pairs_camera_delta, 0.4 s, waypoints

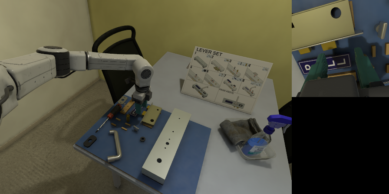R -23 58 824, -5 77 63, -45 55 -70, 49. Base. Camera 1415, 6 -76 -65

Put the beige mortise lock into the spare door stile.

position x=+13 y=+7 z=+28 rotation rx=+1.5 ry=-3.0 rz=-1.8 grip=-7 | base forward=+0 left=+0 turn_left=+0.0
